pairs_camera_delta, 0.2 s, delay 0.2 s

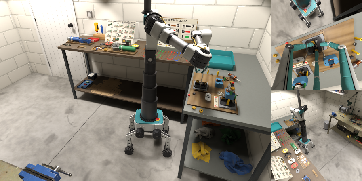R 519 -159 1461, 3 84 55, 94 -20 26, 30, tips 0 -21 199, 18 10 199, -19 10 199. Base. Camera 1658, -2 -84 -54

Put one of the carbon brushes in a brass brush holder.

position x=+69 y=-44 z=-51 rotation rx=+0.6 ry=+18.0 rz=+12.3 grip=+1 thumb thumb_x=+0 thumb_y=-1 thumb_z=+1 index index_x=+0 index_y=+1 index_z=+0 middle middle_x=+0 middle_y=+0 middle_z=+0 | base forward=+0 left=+0 turn_left=+0.0
